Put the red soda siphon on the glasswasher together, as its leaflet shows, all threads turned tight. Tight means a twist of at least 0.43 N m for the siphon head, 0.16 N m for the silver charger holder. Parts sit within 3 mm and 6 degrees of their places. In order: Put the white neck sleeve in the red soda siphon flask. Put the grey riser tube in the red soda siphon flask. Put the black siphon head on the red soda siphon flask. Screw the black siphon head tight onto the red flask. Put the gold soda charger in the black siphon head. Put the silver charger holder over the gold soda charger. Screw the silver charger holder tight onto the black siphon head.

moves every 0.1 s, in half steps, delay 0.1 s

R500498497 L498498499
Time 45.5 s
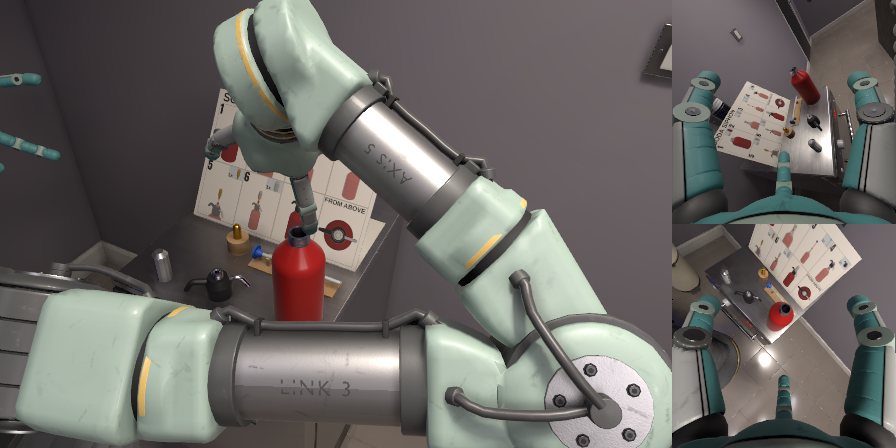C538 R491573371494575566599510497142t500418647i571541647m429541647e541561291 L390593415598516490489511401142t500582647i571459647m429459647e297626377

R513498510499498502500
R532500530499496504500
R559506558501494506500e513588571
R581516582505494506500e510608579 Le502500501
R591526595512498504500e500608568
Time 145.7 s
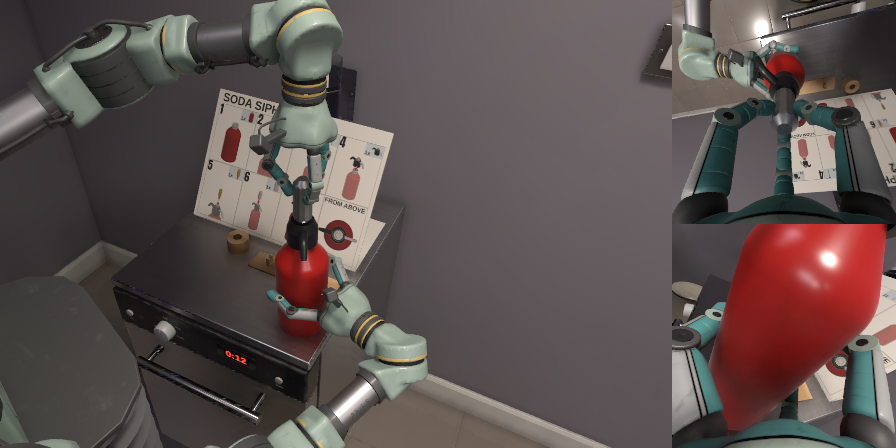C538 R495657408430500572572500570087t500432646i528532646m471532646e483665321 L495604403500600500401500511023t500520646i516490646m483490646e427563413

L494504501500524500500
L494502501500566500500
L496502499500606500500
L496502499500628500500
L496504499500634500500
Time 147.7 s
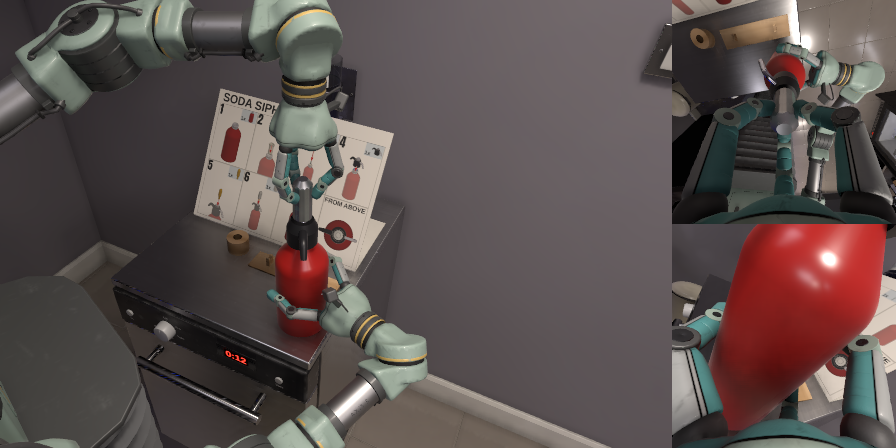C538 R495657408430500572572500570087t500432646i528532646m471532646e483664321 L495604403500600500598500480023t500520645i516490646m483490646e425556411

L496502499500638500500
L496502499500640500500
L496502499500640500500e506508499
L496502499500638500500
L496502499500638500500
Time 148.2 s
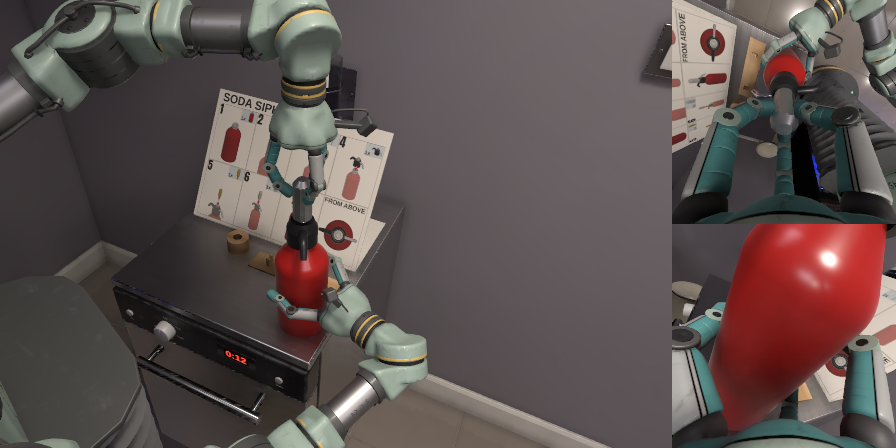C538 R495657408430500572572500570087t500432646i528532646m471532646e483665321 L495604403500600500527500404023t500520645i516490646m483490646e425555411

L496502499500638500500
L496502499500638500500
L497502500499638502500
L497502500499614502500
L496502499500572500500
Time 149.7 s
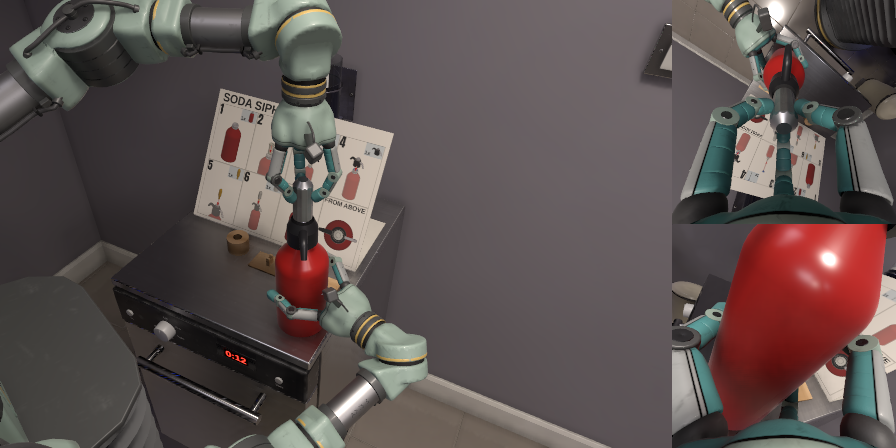C538 R495657408430500572572500570087t500432646i528532646m471532646e483665321 L495604403500600500430500429028t500522646i519489647m481488646e425554410

L496498499500370500500i501498500
L496498499500360500500t500501500i501499499
L496496499500358500500
L496496499500356500500t500499500e508514503
L496496499500356500500t500501500i502499500m499500500
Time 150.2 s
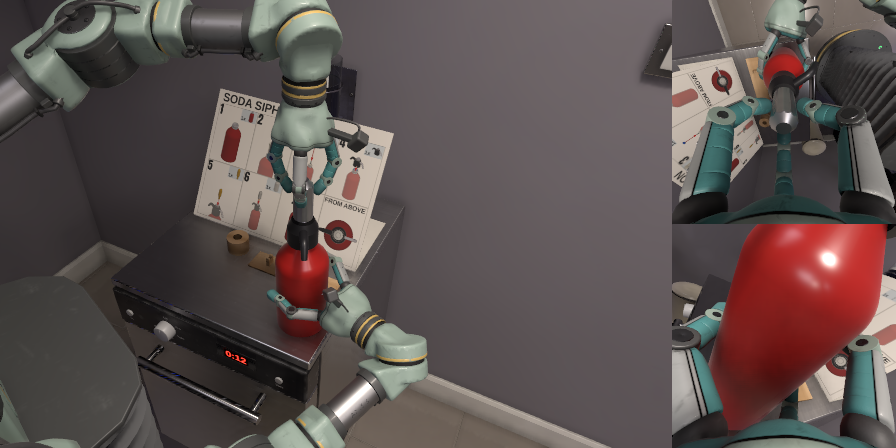C538 R496657408430500572572500570086t500432646i528532646m471532646e483665321 L495605403500600500506500400033t500525646i521487646m479488646e425554410

L496498499500356500500m499499500
L496498499501356498500t500502500m499499500
L496498499500356500500m499499500
L496498499500356500500i501500500
L496498499500356500500
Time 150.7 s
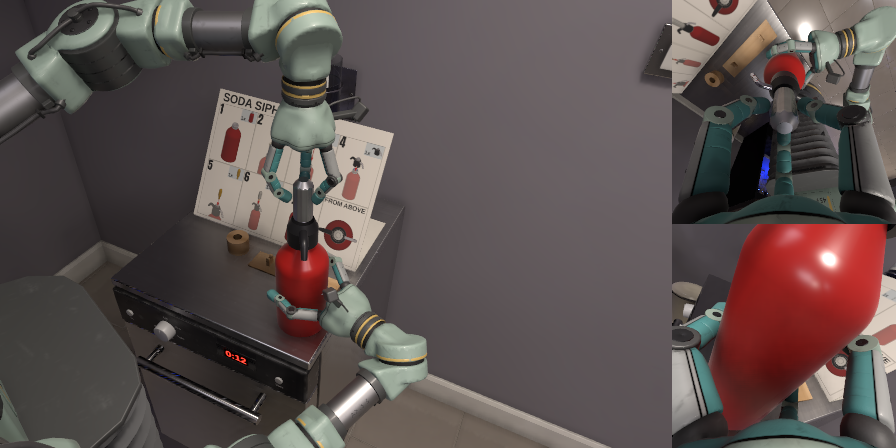C538 R495657408430500572572500570086t500432646i528532646m471532646e483664321 L495604403500600500589500454036t500526646i523486646m477487646e425556411

L496498499500358500500
L496498499500358500500
L496498499500356500500
L496498499500356500500
L496498499500356500500e510518500
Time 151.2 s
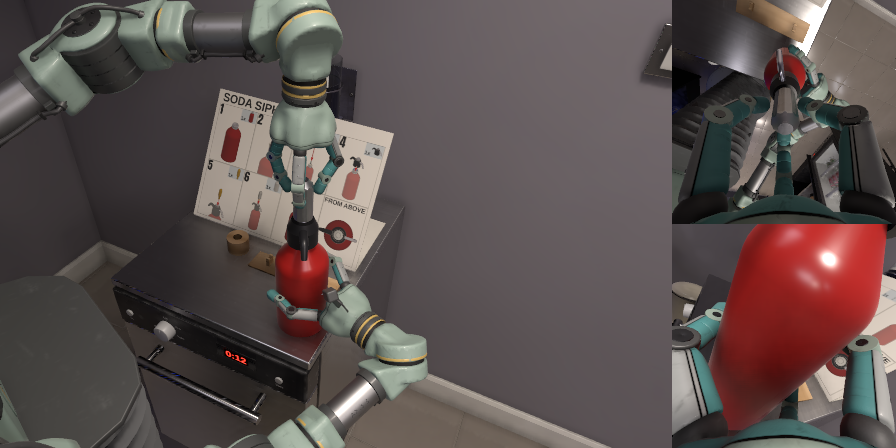C538 R495657408430500572572500570086t500432646i528532646m471532646e483664321 L495604403500600500585500553037t500526646i523486646m477487646e426557412

L496498499500356500500
L497498500500356500500
L497496500500356500500
L496496499500358500500
L496498499500358500500
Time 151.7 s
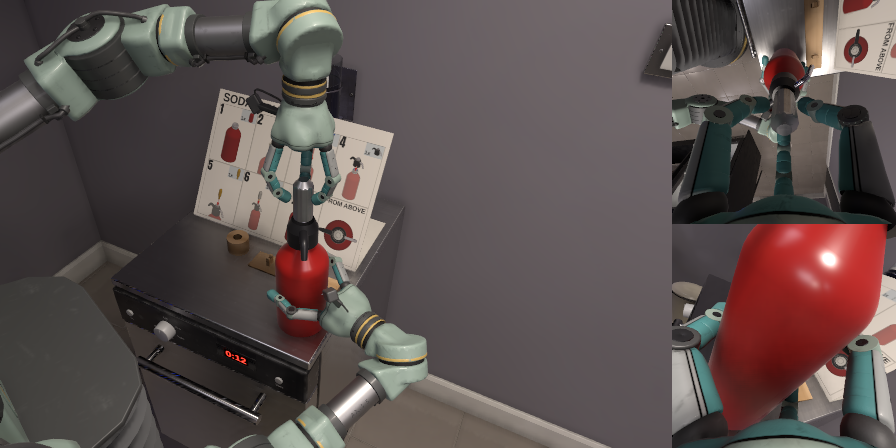C538 R496657408430500572572500570086t500432646i528532646m471532646e483665321 L495604403500600500486500599037t500526646i523486646m477487646e426560412

L496498499500356500500
L496498499500356500500e510522503
L496498499500356500500
L496498499500356500500
L496498499500356500500
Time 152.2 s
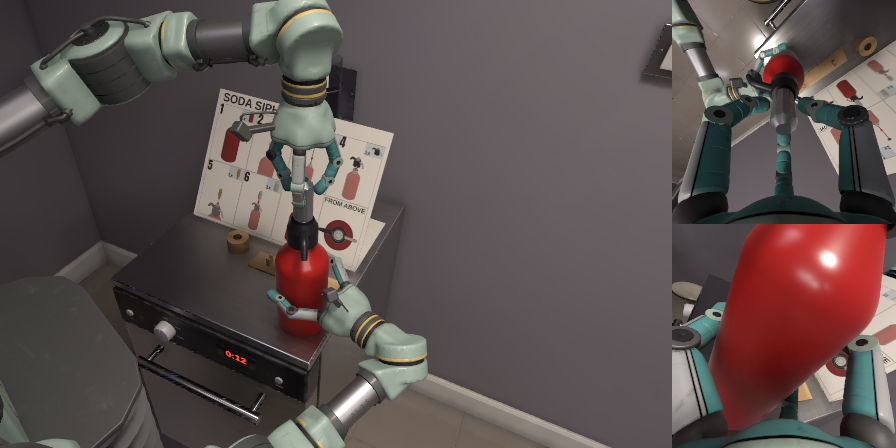C538 R495657408430500572572500570086t500432646i528532646m471532646e483665321 L495604403500600500408500539037t500526646i523486646m477487646e427563413

L496498499500364500500
L496498499500404500500
L496498499500448500500
hold
hold
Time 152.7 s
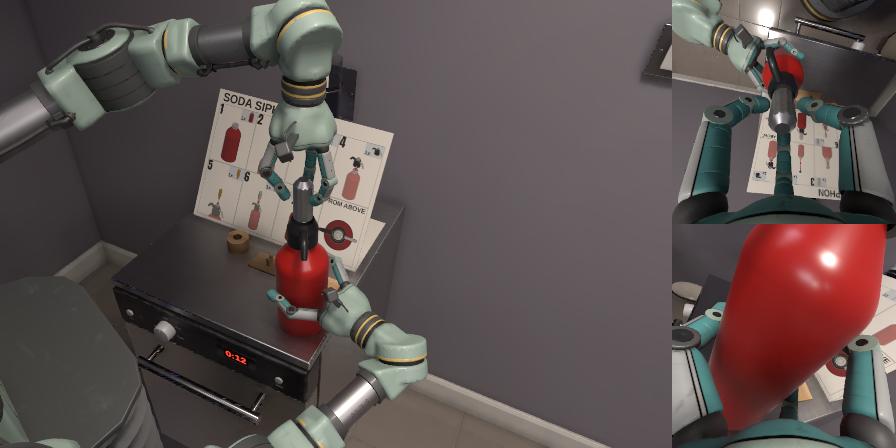C538 R495657408430500572572500570086t500432646i528532646m471532646e483665321 L495604403500600500406500467037t500526646i523486646m477487646e428565414

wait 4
L498498499
hold
hold
L497496500
hold
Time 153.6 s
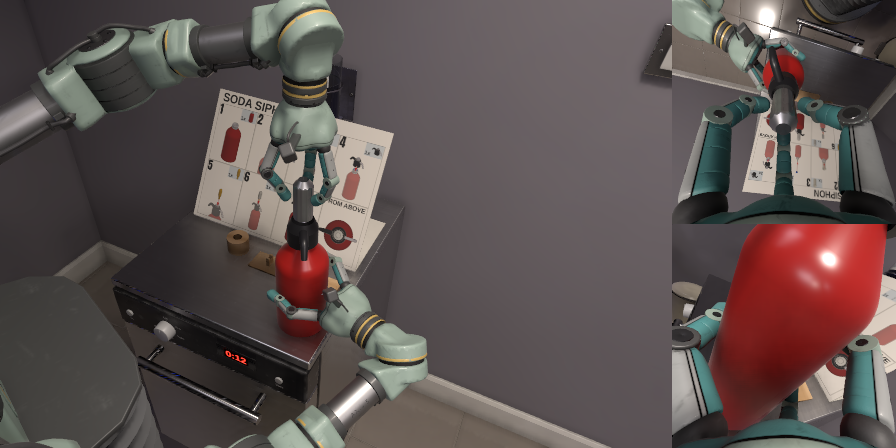C538 R495657408430500572572500570086t500432646i528532646m471532646e483665321 L495604403500600500406500466037t500526646i523486646m477487646e428565414

hold
L496498499
Lt500497500i497502500m503502500
hold
Lt500497500i497502500m503502500
Lt500497500i496502500m504502500
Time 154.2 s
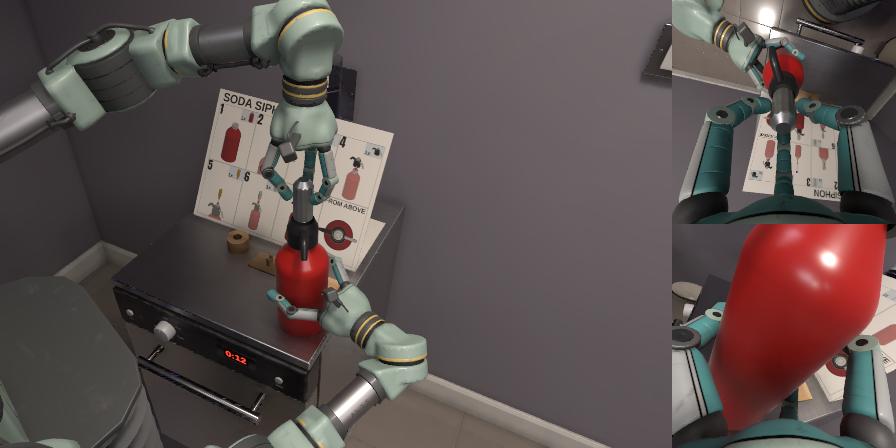C538 R495657408430500572572500570086t500432646i528532646m471532646e483665321 L495604403500600500406500466031t500524646i521488646m480488646e428565413

Lt500497500m504502500
Lt500497500i496502500m504502500
Lt500501500i499501499m501501499
Lt500491496i487508493m513508493
Lt500481491i475514485m524514485
Lt500475486i469517478m531518478
L496496499500524500500t500476487
L496496499500564500500
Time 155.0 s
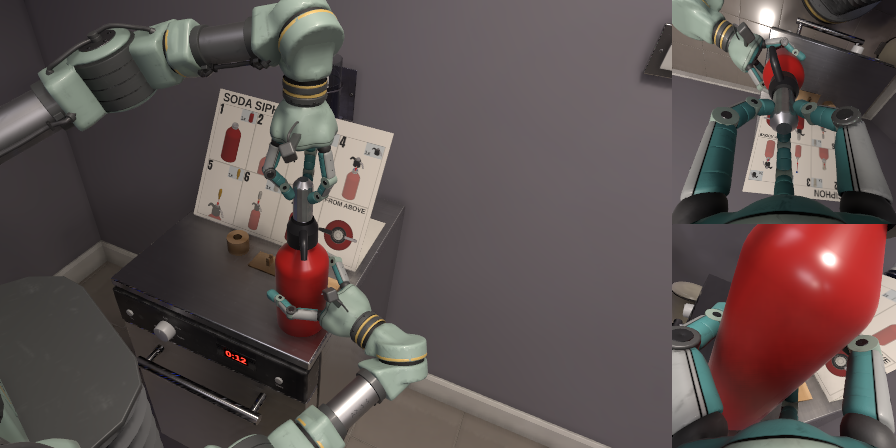C538 R495657408430500572572500570086t500432646i528532646m471532646e483665321 L495604403500600500406500467023t500520645i518490645m483490646e428565414

L496496499500604500500m530517479
L496496499500626500500i471518479
L496496499500634500500
L496496499498636499500
L496498499498636499500
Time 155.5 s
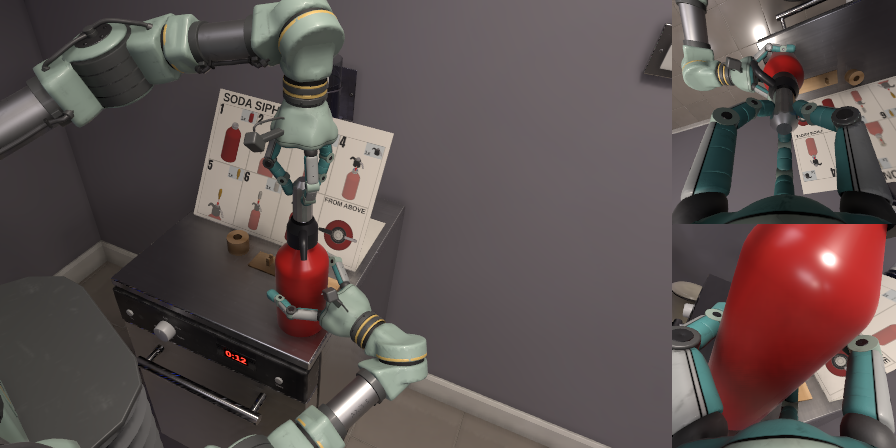C538 R495657408430500572572500570086t500432646i528532646m471532646e483665321 L495604403499600500409499542023t500520645i517490645m482491646e427562413

L496496499500636500500
L496496499500636500500
L496496499500636500500i472518480m531515479
L496498499500636500500
L496498499500636500500e504500495
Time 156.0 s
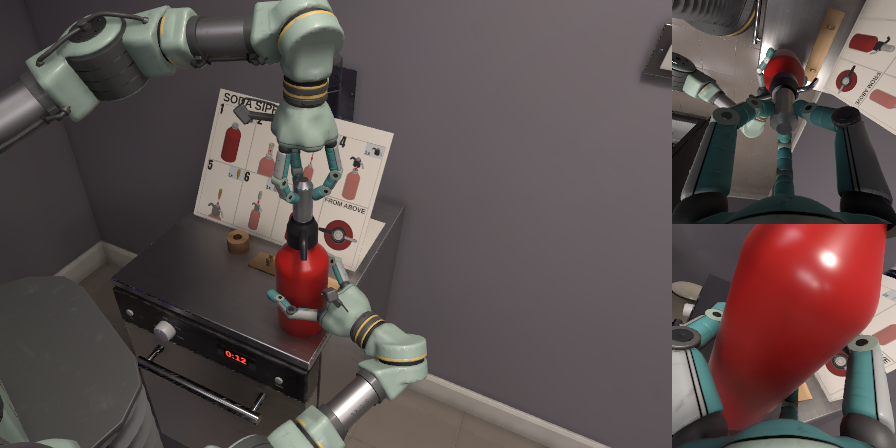C538 R495657408430500572572500570086t500432646i528532646m471532646e483665321 L495605403499600500475500597023t500520645i517490645m482491646e427559412

L496496499500636500500
L496498499500636500500
L496496499500636500500
L496496499500638500500
L496498499500638500500
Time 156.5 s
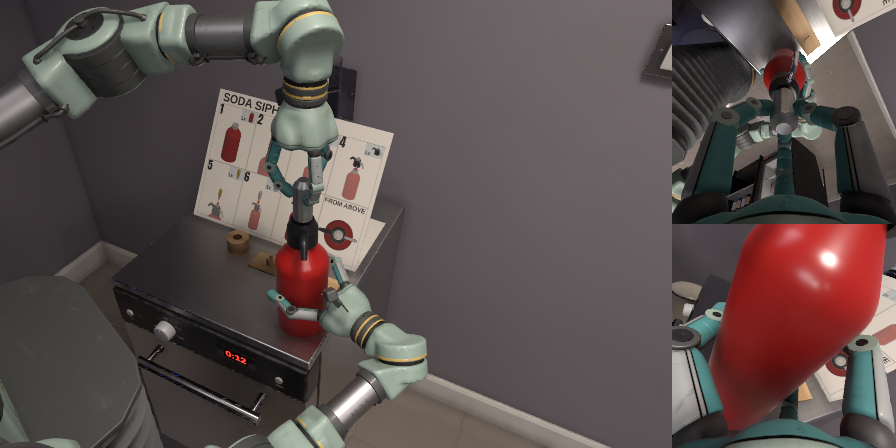C538 R495657408430500572572500570086t500432646i528532646m471532646e483665321 L495605403500600500567500575023t500520645i517490645m483491646e426558411

L496498499500638500500
L496496499500636500500
L496496499500636500500
L496498499500636500500
L496498499500636500500
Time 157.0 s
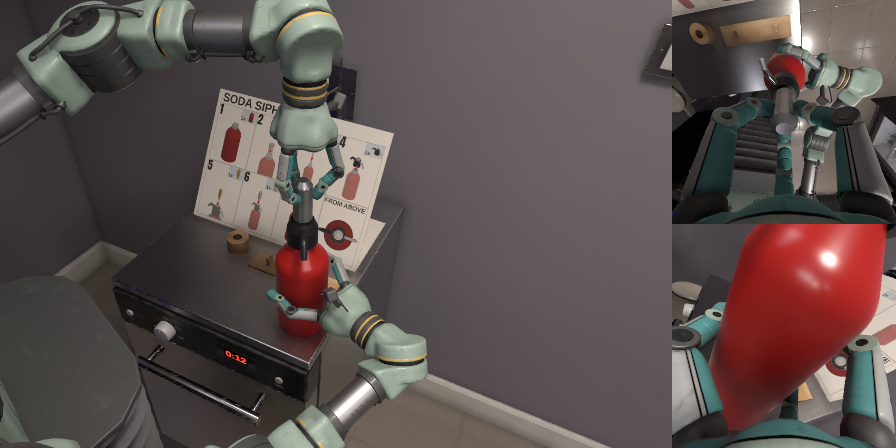C538 R495657408430500572572500570086t500432646i528532646m471532646e483665321 L495605403500600501597500476023t500520645i517490645m483491646e425556411

L496498499500636500500
L496498499500636500500
L496496499500636500500
L496496499500636500500
L496496499500638500500
